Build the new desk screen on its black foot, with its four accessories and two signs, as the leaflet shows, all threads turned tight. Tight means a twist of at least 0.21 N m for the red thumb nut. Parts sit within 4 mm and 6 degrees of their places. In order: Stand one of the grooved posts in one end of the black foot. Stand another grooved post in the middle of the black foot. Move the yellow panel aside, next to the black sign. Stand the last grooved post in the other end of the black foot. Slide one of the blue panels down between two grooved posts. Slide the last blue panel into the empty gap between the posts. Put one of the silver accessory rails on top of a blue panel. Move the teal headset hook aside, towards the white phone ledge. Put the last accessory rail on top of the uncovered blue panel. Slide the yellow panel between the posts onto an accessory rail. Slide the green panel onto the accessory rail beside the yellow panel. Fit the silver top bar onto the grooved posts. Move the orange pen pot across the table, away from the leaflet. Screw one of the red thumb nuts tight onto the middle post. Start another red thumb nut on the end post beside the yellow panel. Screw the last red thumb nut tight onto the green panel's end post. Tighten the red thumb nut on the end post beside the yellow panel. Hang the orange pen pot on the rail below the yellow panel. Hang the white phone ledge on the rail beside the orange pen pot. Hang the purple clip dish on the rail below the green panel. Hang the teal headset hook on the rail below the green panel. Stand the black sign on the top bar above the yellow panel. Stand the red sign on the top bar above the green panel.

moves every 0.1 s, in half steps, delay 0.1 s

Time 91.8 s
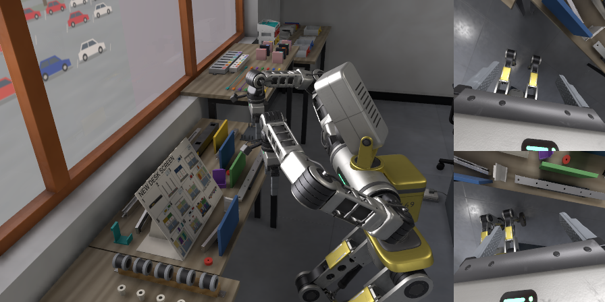C529 R521684613500600500492500600110e584647644 L527685523500600500492500600110e546642454

hold
R486500499 L502504483500496500500
R463502499 L505508459500488500500
R440502498 L509514432500474500500
R422500499 L513520414500462500500
R424500498 L514522404500456500500e541510410
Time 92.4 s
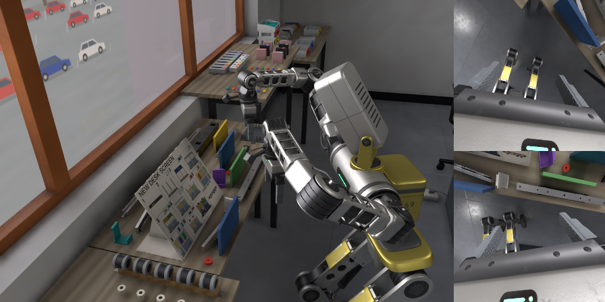C529 R512684613500600500492500600110e579643640 L529687512500600500478500598110e548643446

R440502498 L514522399500452500500e550512412
R464502501 L517520400499452498500e554518414
R485500501 L515520401499454498500e555526421
L515520401500454500500e560530425
L514522399500454500500e563536430
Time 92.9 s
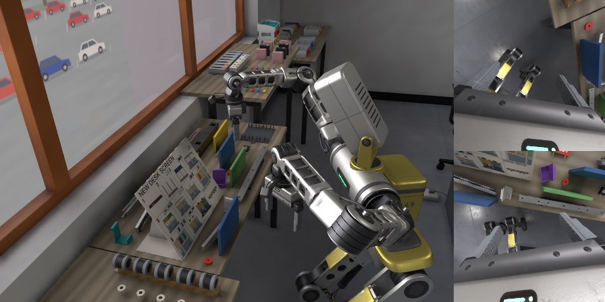C529 R500685613500600500492500600110e569639633 L533693485500600501438499579110e561648422

L514522399497454499500e565538436
L513522402497454499500
L515520401500452500500
L515520401500452500500
L513518414499462498500
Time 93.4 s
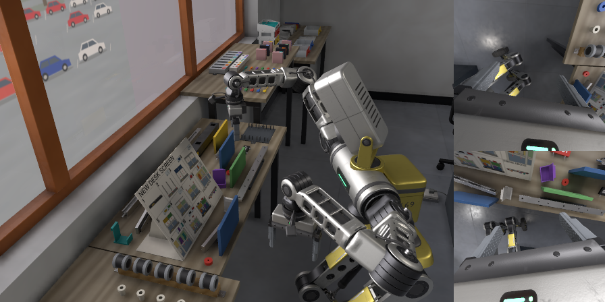C529 R501684613500600500492500600110e569639633 L537699457500600501410499544110e580660404

L509514436497476499500
L504510461498488501500
L503504485
hold
L498498501
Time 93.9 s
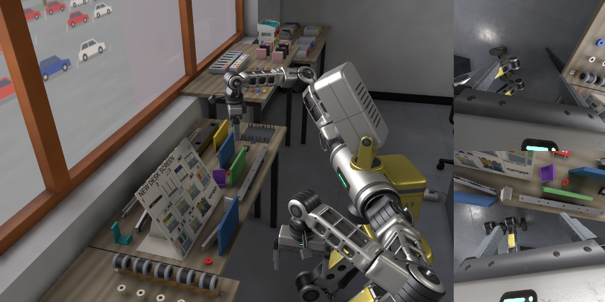C529 R501684613500600500492500600110e569639633 L539702445500600500404500528110e590669398

hold
R500496500 L500496500
R500488500e500488500 L500488500e501484502
R500478500e500476500 L500478500e501470502
R500466500e500466500 L500466500e500462500
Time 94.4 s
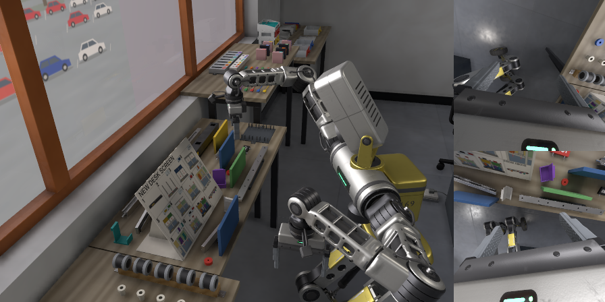C529 R501682613500600500492500600110e569638633 L539700445500600500404500529110e590667399

R500458500e500460500 L500458500e498460501
R500448500e501454497 L500448500e496454502
R500450500e501456497 L500450500e498454501
R500456500e500460500 L500456500e498458501
R500460500e500460500 L500462500e498460501
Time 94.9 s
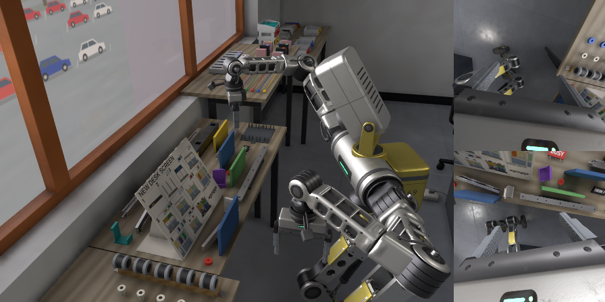C529 R501670613500600500492500600110e569627633 L539687445500600500404500529110e590656399

R500464500e500460500 L500464500e500460500
R500462500e500460500 L500462500e500460500
R500460500e500460500 L500458500e498460501
R500460500e500460500 L500460500e500460500
R500460500e500460500 L500462500e500460500
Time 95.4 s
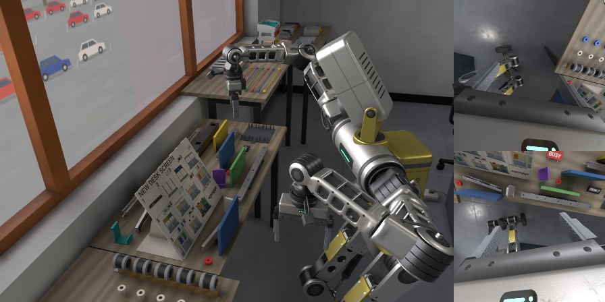C529 R501659613500600500492500600110e569616633 L539676445500600500404500529110e590644399

R500460500e500460500 L500460500e500460500
R500460500e500460500 L500460500e500460500
R500462500e500462500 L500462500e500460500
R500464500e500462500 L500464500e500462500
R500464500e501462502 L500464500e500462500
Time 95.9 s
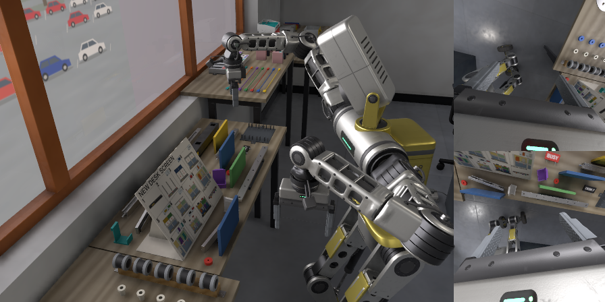C529 R501648613500600500492500600110e569605633 L539666445500600500404500529110e590633399

R500462500e500460500 L500462500e500460500
R500462500e500462500 L500460500e500460500
R500466500e499464503 L500466500e500464500
R500476500e500468504 L500476500e501470497
R500490500 Le502482499
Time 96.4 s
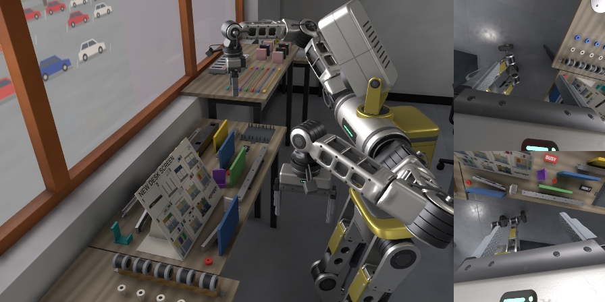C529 R501638613500600500492500600110e569595633 L539656445500600500404500529110e590623399

L500498500
hold
hold
hold
hold
B504500494
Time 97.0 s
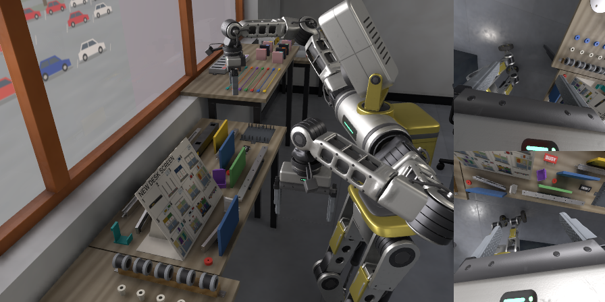C529 R501638613500600500492500600110e569592634 L539655445500600500404500529110e590621399

B514500481
B526499464
R495502503 B537498450
L495500503 B545498440
B549497435
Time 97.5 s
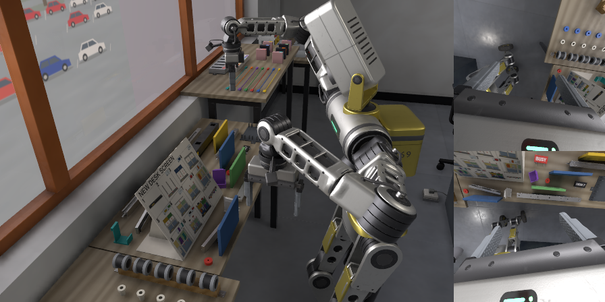C529 R500637625500600500504500600110e570592637 L517655454500600500408500540110e568621401

L498500501 B549497434
B545497439
B538498448
B528499461
B516500477
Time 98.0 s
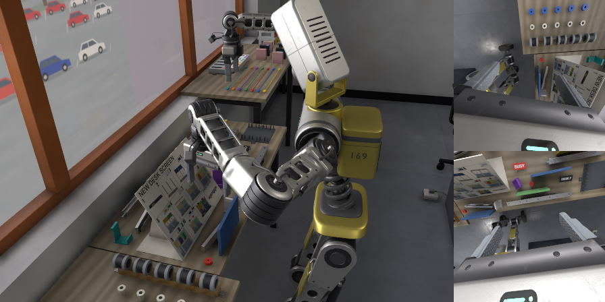C529 R500638650500600500527500596110e572592645 L479655479500600500420500560110e515620416

R503498497 B505500491
R501498496 L504498495 B499500492
B498500483
R502500501 B499500471
L499500504 B500500460
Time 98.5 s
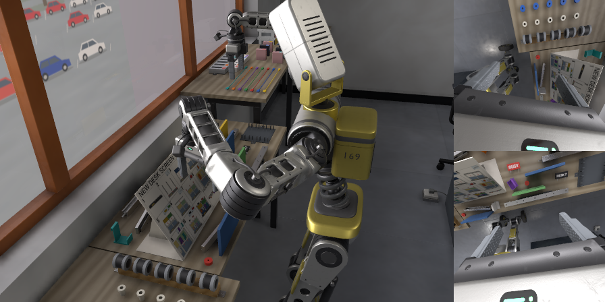C529 R506637654500600500533500594110e575592646 L474655485500600500424500564110e504621422

B501500450
R502500501 B501500442
B501500436
R502500501 B500500430
B500500426
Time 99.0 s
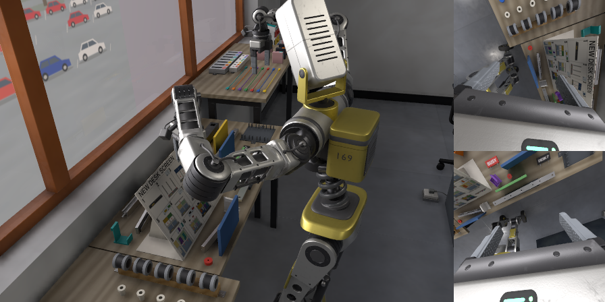C529 R533638666500600500552500585110e598593644 L467655508500600500439500579110e483621438

B500500423
L499500502 B500500422
R500500500 L499500502500502500500 B500500422
B500500424
L500500498500500500500 B500500428
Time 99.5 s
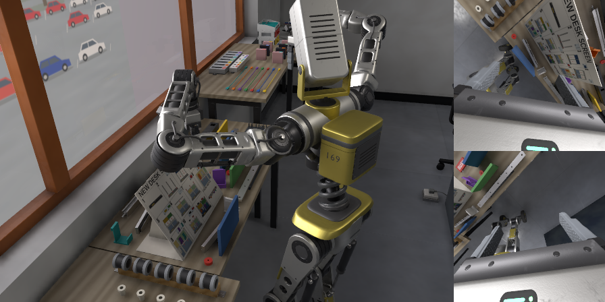C529 R575638672500600500575500567110e630593632 L465655541500600500465500594110e460620468

B500500433
B500500439
B500500447
B500500456
R498500500 B500500466
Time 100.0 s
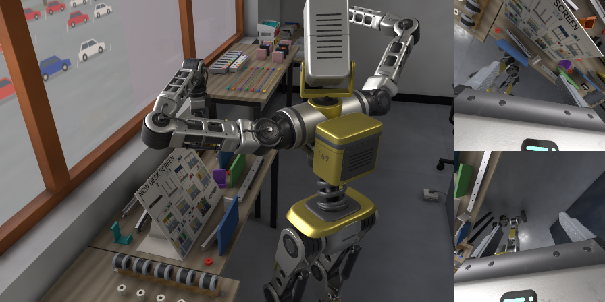C529 R608638668500600500588500547110e654593615 L470655565500600500488500599110e449620498

B500500476
L498500498 B500500487
R496498501 B502500492
B509500485
R500500502 B519499468
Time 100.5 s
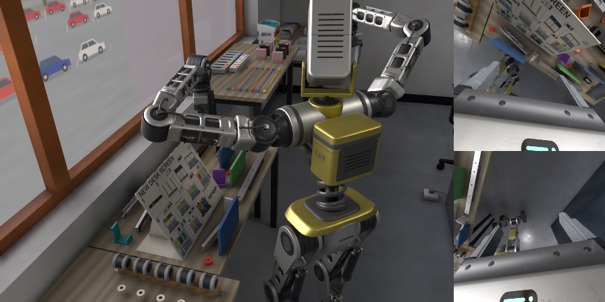C529 R617637665500600500591500541110e660592608 L472655573500600500495500600110e446621508

L501500506 B528499452
R503504504 B534498441
R502502500 B537498436
B536498436
B532498443
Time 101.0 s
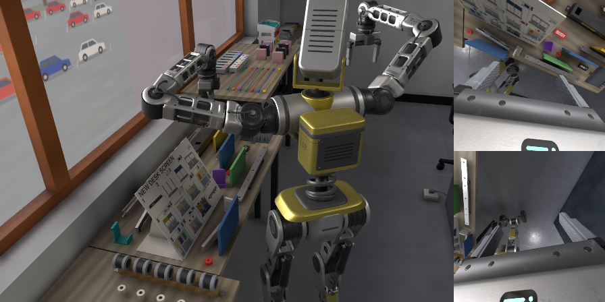C529 R638638670500600500598500522110e668592606 L478655609500600500515500599110e439620546

B526499454
R499498498 B517499470
R497498499 L498500496 B507500488
R497498499
hold
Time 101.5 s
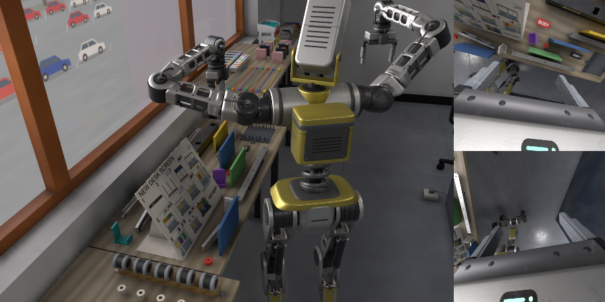C529 R651638671500600500600500510110e673592603 L484655629500600500527500596110e439620577

L499500498
hold
hold
hold
E502500
E516501
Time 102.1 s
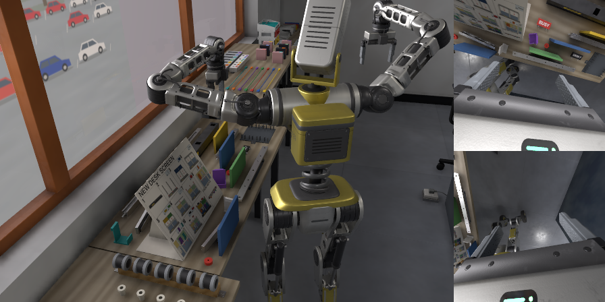C529 R651638671500600500600500510110e673592603 L484655628500600500527500596110e439621576

E543504
E577507
E608510
E631511
E642512
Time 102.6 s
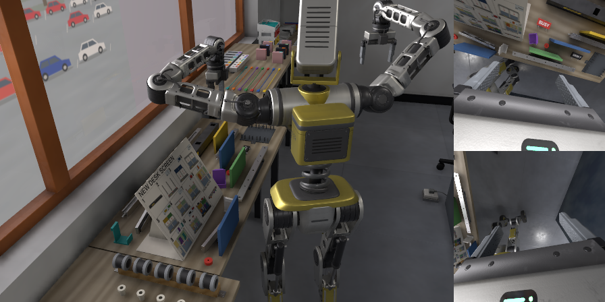C529 R651638671500600500600500510110e673592603 L484655629500600500527500596110e439621576

E640512
E626511
E599509
E564506
hold
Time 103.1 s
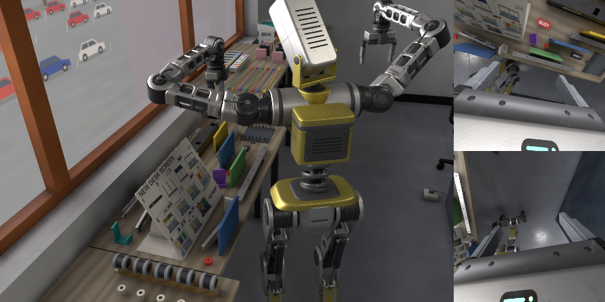C529 R651638671500600500600500510110e673592603 L484655629500600500527500596110e439621576

hold
hold
hold
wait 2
L481514506500496500500
L459530515500490500500
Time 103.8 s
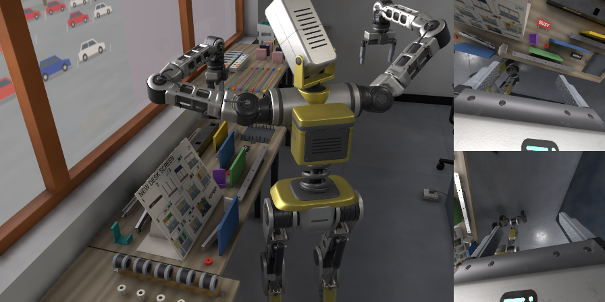C529 R651638671500600500600500510110e673592603 L484655629500600500527500596110e439621576

L440544521500482500500
L430552525500476500500
L426556527500474500500
L426556527500474500500
L424554526502474501500
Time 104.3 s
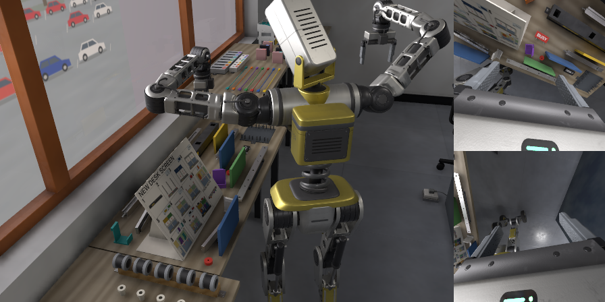C529 R651638671500600500600500510110e673592603 L468667634501600500510500600110e437628572

L424554526502474501500
L426556527500476500500
L428554527500476500500
L442542522500482503500
L459530515502488501500
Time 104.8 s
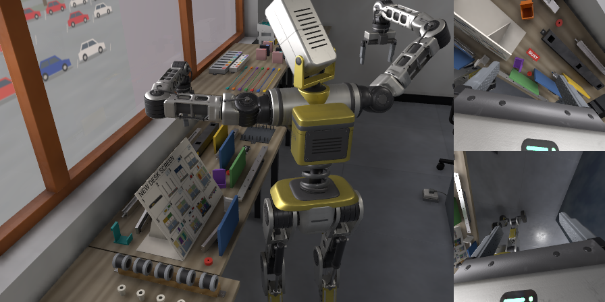C529 R651638671500600500600500510110e673592603 L447682641501600500486501599110e436632571

L479516509
hold
hold
hold
hold
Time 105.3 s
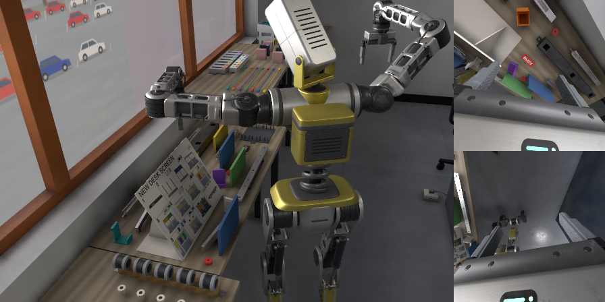C529 R651638671500600500600500510110e673592603 L442686644500600500481500598110e436633572

L492478494495502504460
L480462483489506505460
L459484458481508506460
L438518435477506508479
L432542430481490509500
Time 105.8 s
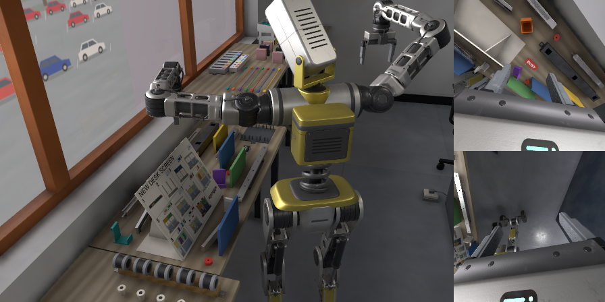C529 R651638671500600500600500510110e673592603 L437682639497600492484507598068e436632571

L440552439493466510500
L456548455505438511500
L465542470513416512500
L471538476519406511500
L474536478520406507500e506524455
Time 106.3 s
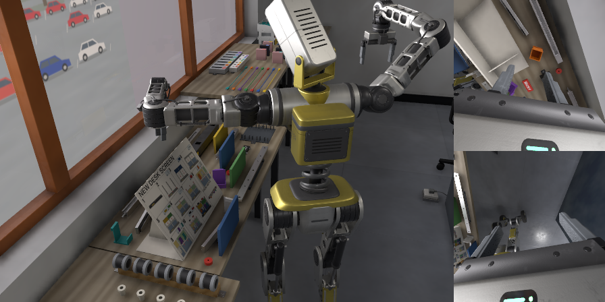C529 R651638671500600500600500510110e673592603 L423694625494599487444508583056e436638561

Re499504502 L474536481520406503500e506528458
L474538481522406501500e508526459
L474540481521406498500e508522461
L474542481521408495500e509520464
L475542484520408490500e510524465
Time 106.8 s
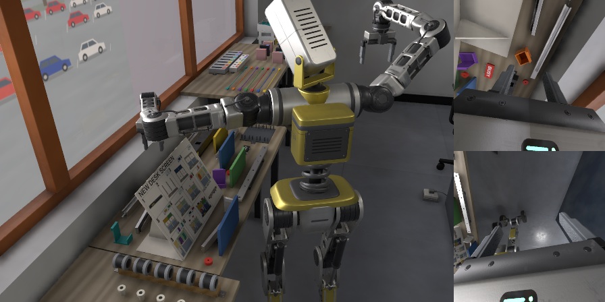C529 R651637671500600500600500510110e673592603 L415705619497600502400497508056e437644549

L475542487519408487500e512522467
L475542487521410485500e511522471
L477542488520412483500e512522474
L478542489519412477500e511522478
L478542493519412474500e510520483
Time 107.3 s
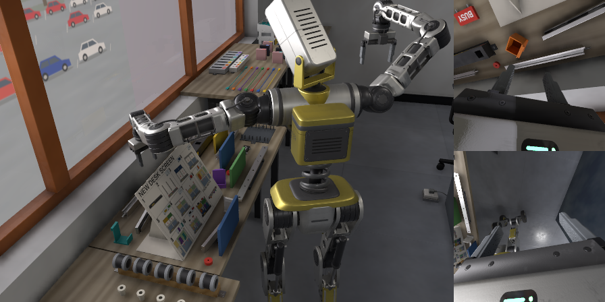C529 R651638671500600500600500510110e673592603 L409716615501598520430515431056e440650541

L478544493517412473500e509522487
L479542495517414470500e510524490
L481544496518414466500e509526494
L481544499517418463500e507528500
L484538501513430465500e506526505
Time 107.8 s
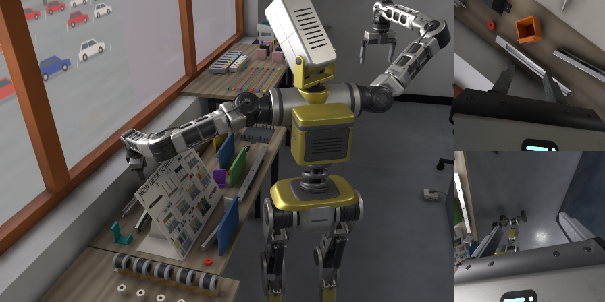C529 R651638671500600500600500510110e673592603 L403728614503592538510538408056e443656538

L486532502510440470500e514542505
L486530502507444470500e527570507
L488538503505436466500e535590520
L487548508502426460500e534584535
L487550511502436464500e527568547
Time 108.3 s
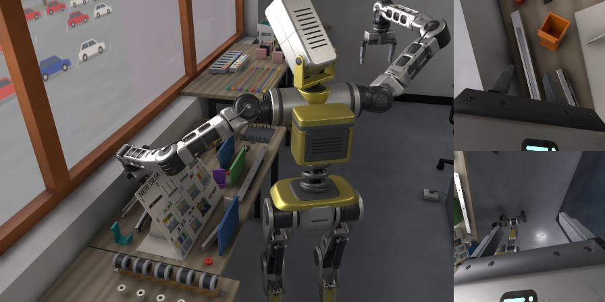C529 R651638671500600500600500510110e673592603 L399739614504587549572532438056e448672540

L489548512500456473500e519550551
L497540508500476483500e513532537
L502534504499490492500
L496508502498504499500
hold
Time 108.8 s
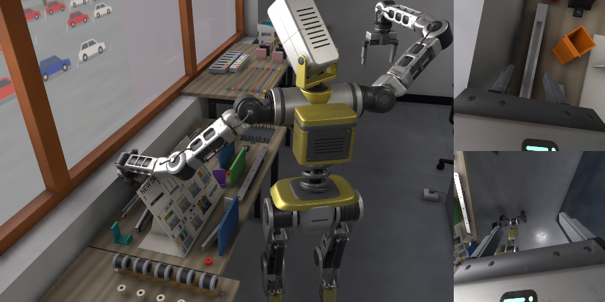C529 R652638670499600500599501510110e673592603 L395745616503585552594516469056e452682550

L500510500498502499500
hold
hold
L493504502501500498500
R489496505 L493496502
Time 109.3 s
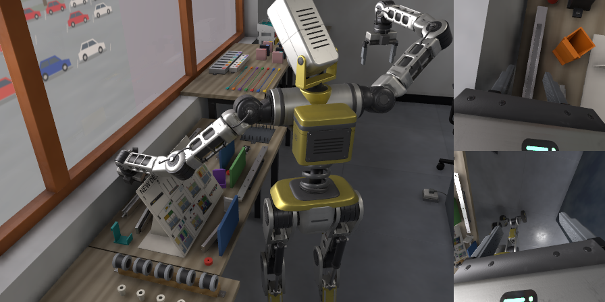C529 R652638670499600500600501510110e673593603 L395743617502586552592518466056e452682550

R490496503 L497496500
L500498497497500498500
hold
hold
hold
